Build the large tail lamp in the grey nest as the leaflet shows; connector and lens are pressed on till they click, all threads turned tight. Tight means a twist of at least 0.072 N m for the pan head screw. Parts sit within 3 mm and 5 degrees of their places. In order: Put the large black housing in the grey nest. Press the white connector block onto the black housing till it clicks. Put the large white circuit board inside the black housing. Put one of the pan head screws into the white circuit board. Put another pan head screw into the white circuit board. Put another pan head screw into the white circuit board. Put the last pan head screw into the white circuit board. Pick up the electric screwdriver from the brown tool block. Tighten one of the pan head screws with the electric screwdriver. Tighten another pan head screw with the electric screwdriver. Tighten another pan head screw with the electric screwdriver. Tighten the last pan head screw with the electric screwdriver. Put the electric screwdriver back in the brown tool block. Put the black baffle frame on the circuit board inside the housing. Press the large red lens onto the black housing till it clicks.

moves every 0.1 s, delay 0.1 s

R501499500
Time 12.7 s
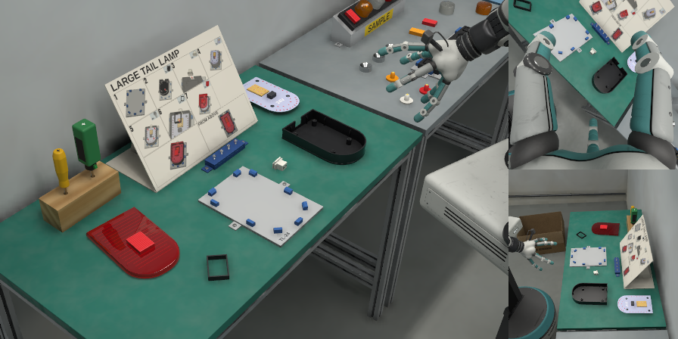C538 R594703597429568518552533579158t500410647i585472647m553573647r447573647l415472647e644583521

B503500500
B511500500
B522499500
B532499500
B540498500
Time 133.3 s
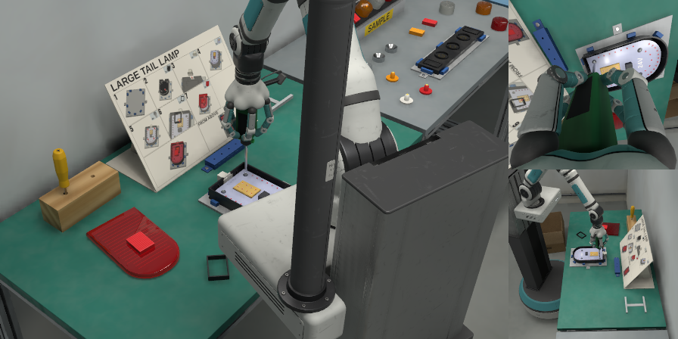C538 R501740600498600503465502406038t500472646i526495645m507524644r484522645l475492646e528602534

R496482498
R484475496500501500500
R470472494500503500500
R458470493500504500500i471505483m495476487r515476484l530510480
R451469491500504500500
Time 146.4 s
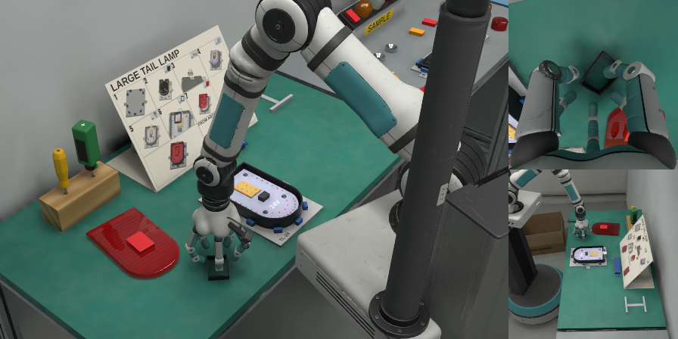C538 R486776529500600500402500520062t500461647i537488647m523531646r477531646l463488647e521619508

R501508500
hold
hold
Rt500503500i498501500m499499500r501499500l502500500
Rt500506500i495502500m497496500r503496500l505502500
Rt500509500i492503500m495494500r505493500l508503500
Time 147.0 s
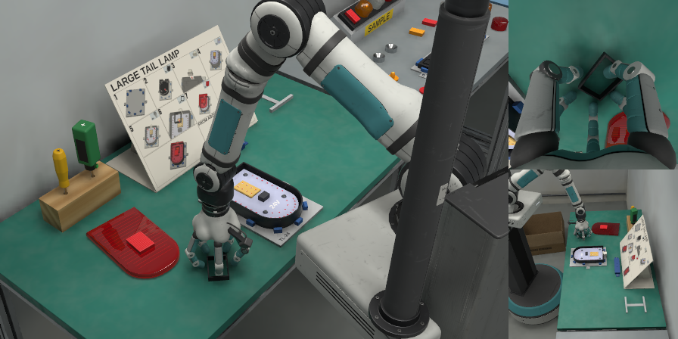C538 R486779529500600500402500519060t500463647i536488647m523531646r477531646l464488647e519622509

Rt500505500i490503500m494492500r506491500l509503500
Rt500506500i495501500m497497500r503497500l505501500
Rt500501500i495501500m500501500r503496500l504501500
R502499499500501500500t500504498i497501498m498496498r502498498l503501498
Rt500508496i492503496m494490495r505493496l508503496
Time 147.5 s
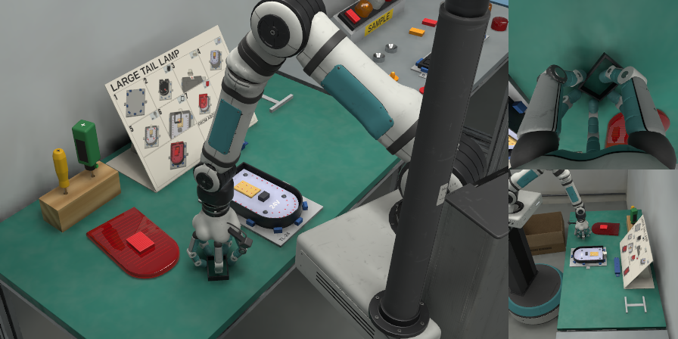C538 R486779529500600500402500520046t500469647i527491647m519527647r483524646l473491647e519622509

R501499500t500511495i487504494m490485493r507489494l513504494
hold
Rt500511496m491485494r505494497
Ri497501499r504497499l505501498
Rr504498499
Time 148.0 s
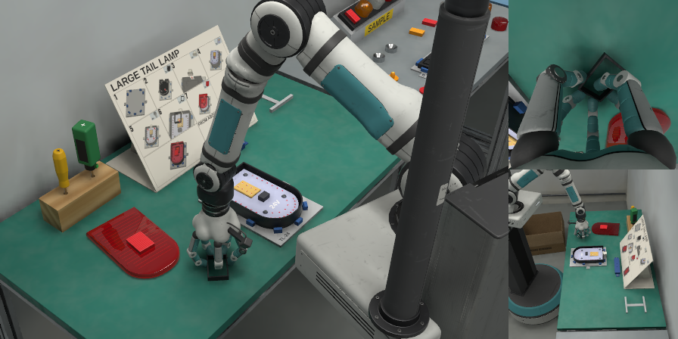C538 R486779529500600500402500520039t500470646i514495641m518525646r487517643l480494643e520622509

hold
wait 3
R501500499i501500500m492485493r505498498
hold
hold
R501498500
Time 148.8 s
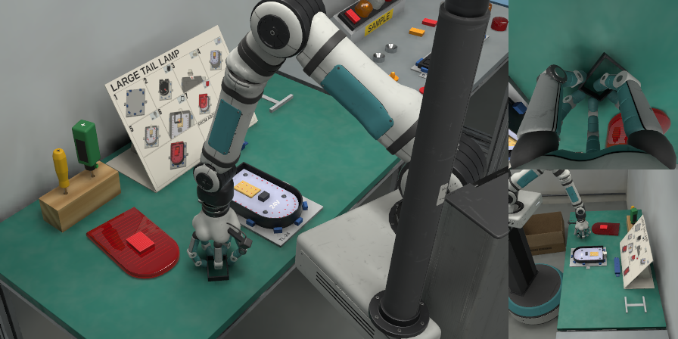C538 R486779529500600500402500520039t500470646i514495641m519525646r487517643l480494643e519622509

R501490500m492486493l506500497
R501481502500499500500
R503475509500496500500
R505472519500492500500t500512495m490486493r503499498l505499498
R507468533500488500500
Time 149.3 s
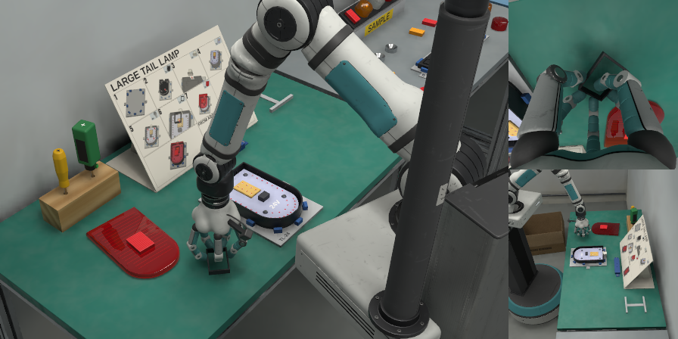C538 R487771531500600500401500516039t500470647i515495641m520524646r489517643l481494643e525615509

R509467543500484500500
R511476552499480500500
R512487556499478500500r503499499l504498499
R513494559500477500500
R513499559500477500500
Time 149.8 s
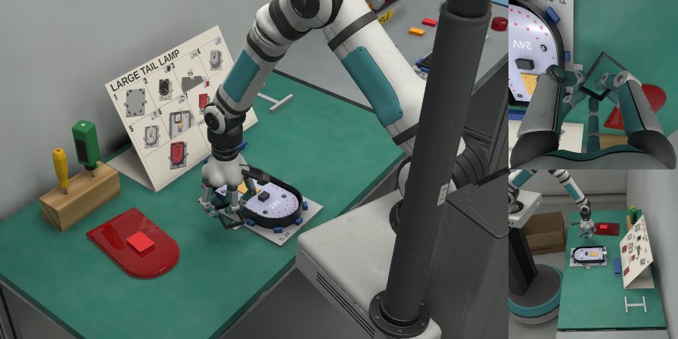C538 R492759558500600499402500482039t500470647i515495641m519525646r488517643l480493643e535614519

R512506557500478500500
R512512553500479500500
R510513543500483500500
R508512532500488500500
R505511518501493500500t501512495r503500500
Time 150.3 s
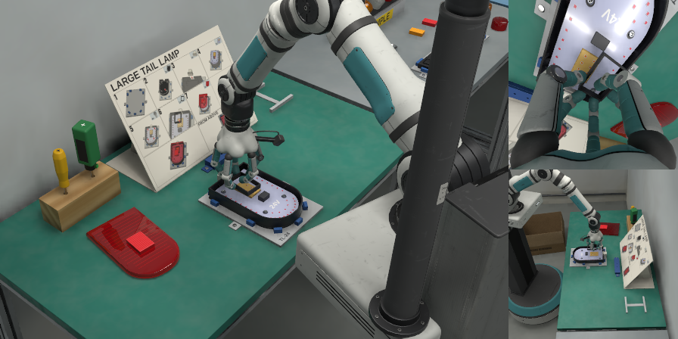C538 R497763584501600497414499449039t500470647i515495641m519525646r488517643l480493643e538624531

R502510507501497500500
hold
R501501500
hold
Rt501512495m489486492r502500499l503498499
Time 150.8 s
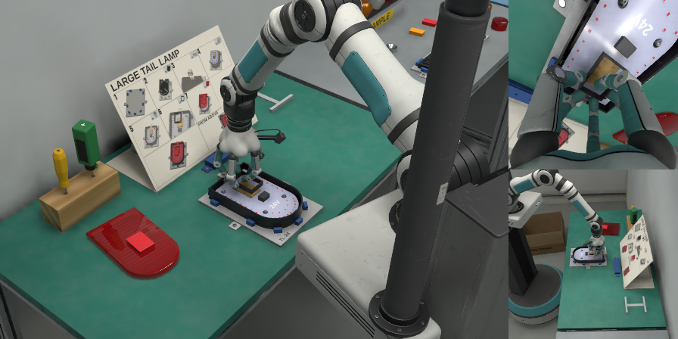C538 R498767589501600498417500444039t500470647i515495641m519525646r488518643l480493643e537629535

hold
R501502499500501500500
R501505500499502499500
R501507500499502499500
R501507500
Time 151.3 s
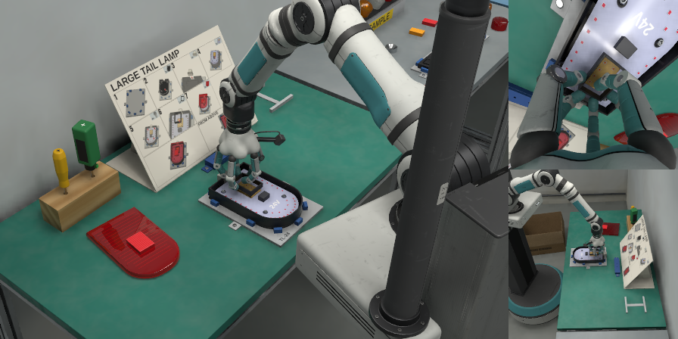C538 R498769589502600497416500445039t500470647i515495641m518525646r487518643l480493644e537631536

R501507499t501512495m491485493
R501505500
R501502500
hold
hold
Rt500506498m495493497r501500500l502499500
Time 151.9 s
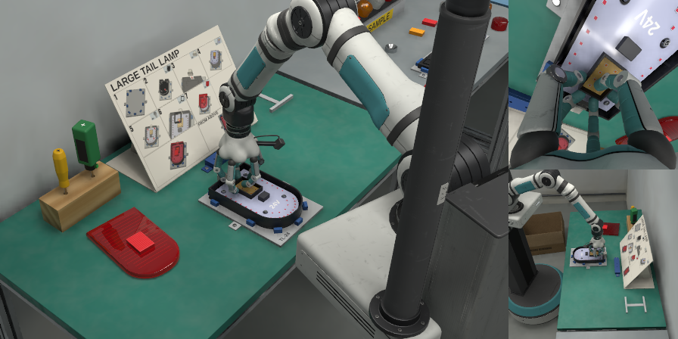C538 R498772589502600497416500445039t500470646i515495641m519525646r488518643l480493644e536632536

Rt500499500m500499500r500499500l501500500
Ri501500500m500501500r500501500l499500500
Rt500499500r499501500l499499500
Rt500499500i502499500m500501500r499502500l498499500
Rt500498500i502499500l498499500
Rt500494500i506498501m503504499r497505500l495498500
Rt500493500i513496504m503505500r495507502l491497502
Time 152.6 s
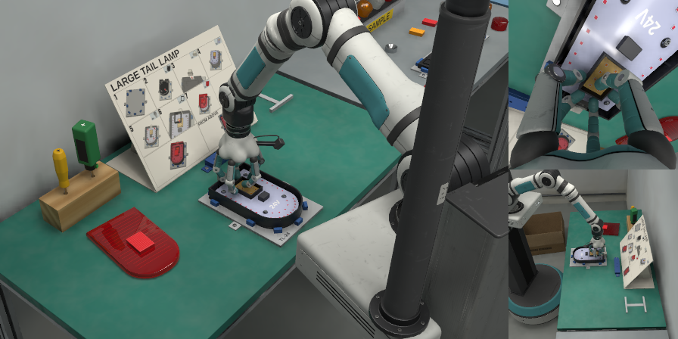C538 R498772589502600497416500445044t500468646i517494641m520527647r486520643l477493644e536633536

Rt500493500i514495504m503506499r494508502l490497502
Rt500494500i512496504m501502500r495506502l492497502
Rt500499501i511497504m499499500r495506502l492498502
Rt500502500i510497504r495506502l492498502
Rt500503500i511497504r495506502l492498502
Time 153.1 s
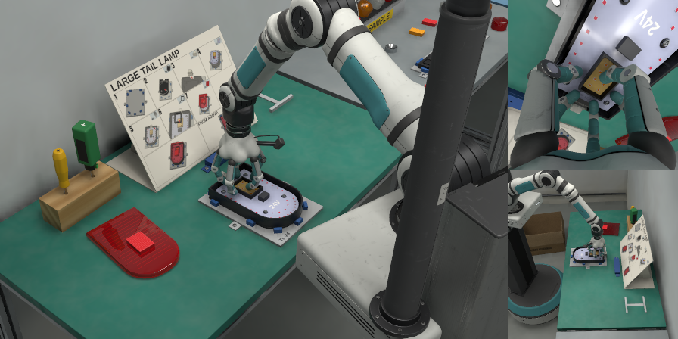C538 R498771589502600497416500445057t500461646i528491644m522531646r482526645l470489645e536632536

Ri511496504m499499500r494506502l492499502
Ri512496504r494505503l492499502
R500496500r494505503l492499502
R500487500i511496504l492499502
R497480497502499501500t500496500i509497501m502503500r492508501l489498501
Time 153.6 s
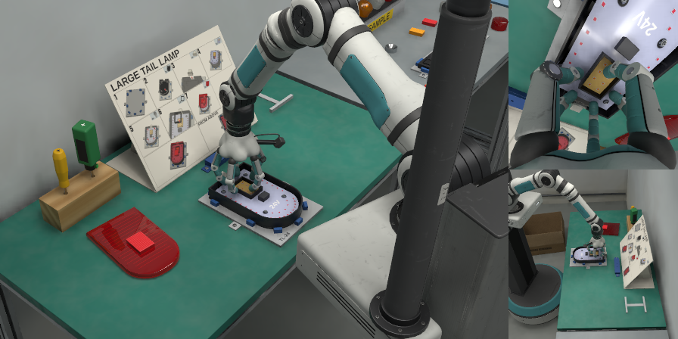C538 R498770589502600497416500445058t500463646i539487648m521530646r478530647l464488647e536632536

R491480489504496503500t500495501i502499499m503504501r495506500l494499500
R480482479507491506500t500495500i499501498m503504500r499502499l498499499
R469484468511486509500i497501498l502500499
R461486461512483510500t500499500r502498499l503500499
R456488457510481509500
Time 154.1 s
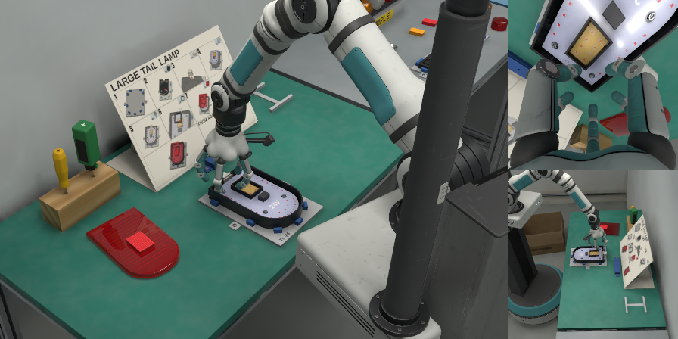C538 R486761579491599510426500433069t500458646i541487647m524533646r474535647l458487647e535620527

R454492456506480506500
R453498456503479502500
R453505456501479498500
R453511457498480495500
R456515459495482492500
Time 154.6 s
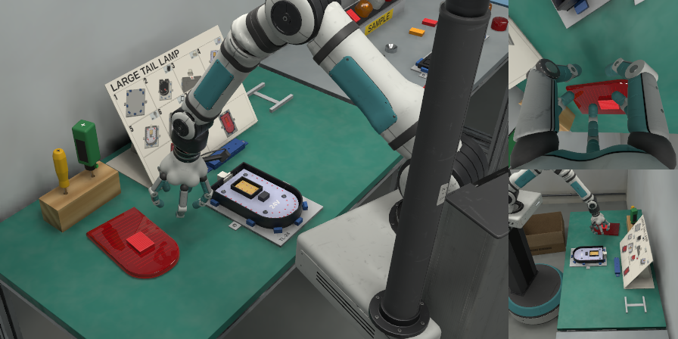C538 R460760555483598512457504410068t500458647i540487646m524534646r475534647l460487646e525618513

R460517463494483488500
R468514471494486489500
R479510480495491492500
R490505489497495496500
R497501496
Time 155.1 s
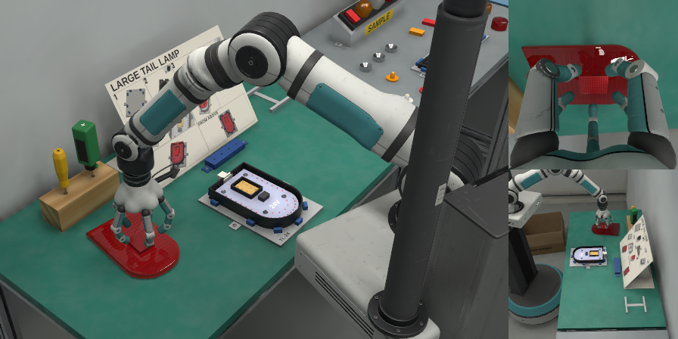C538 R443768539499600500481500402068t500458647i540487646m525534646r475534647l460487646e511634507

R500498500500500500500
hold
hold
R502507500
R502514500
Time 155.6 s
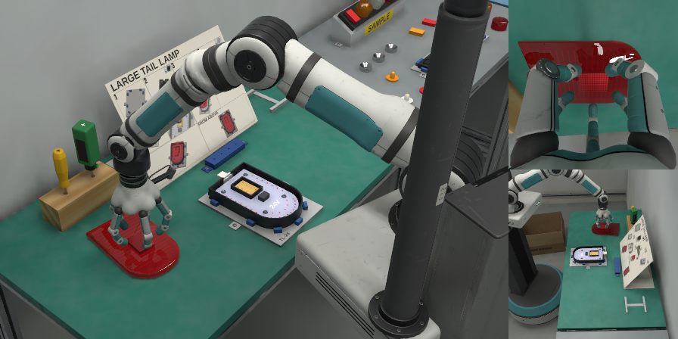C538 R442768539500600500482500402068t500458647i540487646m525534646r475534647l460487646e510635506

R502515500
R501510500
R501505500
hold
hold
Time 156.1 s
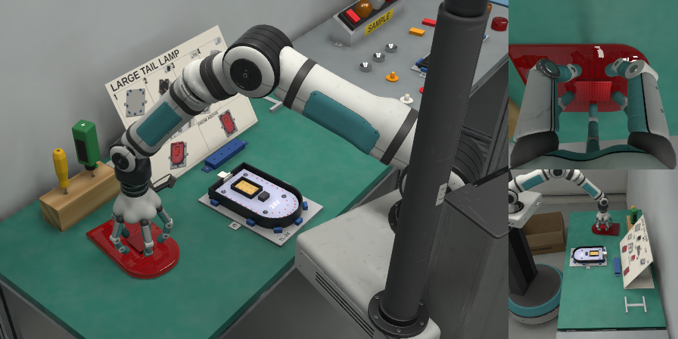C538 R442774539500600500482500402068t500458647i540487646m525534646r475534647l460487646e508640507

Rt500502500i499500500m499499500r501498500l501501500
Rt500505500i496501500m497496500r503496500l504502500
Rt500505500
Rt500505500i496502500r503496500l505501500
Rt500505500i496502500m498496500r503495500l505501500
Rt500505500i496502500m499499500r503495500l505501500
Rt500505500i496501500m500501500r503495500l504502500
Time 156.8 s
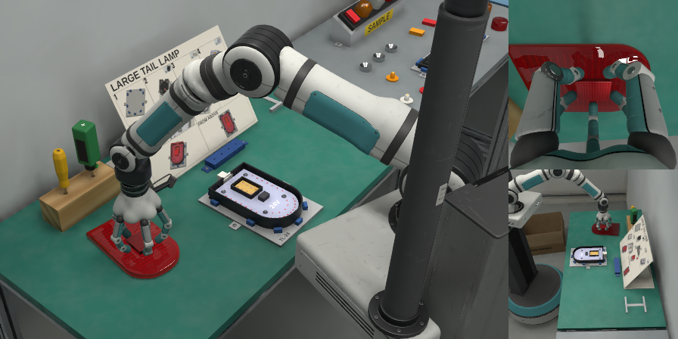C538 R442774539500600500482500402056t500466647i535489646m522530647r478529647l465489647e508640507

Rt500505500i496501500r504495500l499500500
Rt500505500i496501500r504496500l499500500
R502499499t500501500i496501500r504496500
Ri496501500r501499499
Ri496501500
